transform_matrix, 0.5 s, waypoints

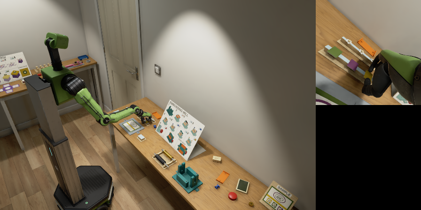R 592 -264 18, 3 -10 -99, 99 -12 4, 11, tips 17 28 107, 17 64 109, 7 44 69, -10 40 61. Base. Camera -531 -1608 1390, 57 60 -56, 72 -69 -2
matrix: 0.123 0.992 0.027 0.592 0.987 -0.120 -0.102 -0.264 -0.098 0.039 -0.994 0.018; gripper: 0.011; thumb: 0.017 0.028 0.107; index: 0.017 0.064 0.109; middle: 0.007 0.044 0.069; ring: -0.010 0.040 0.061
base: 0.000 0.000 0.000

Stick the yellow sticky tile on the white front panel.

matrix: 0.124 0.992 0.026 0.586 0.987 -0.121 -0.103 -0.259 -0.099 0.038 -0.994 0.036; gripper: 0.000; thumb: 0.017 0.030 0.105; index: 0.018 0.060 0.107; middle: 0.007 0.044 0.070; ring: -0.010 0.040 0.062
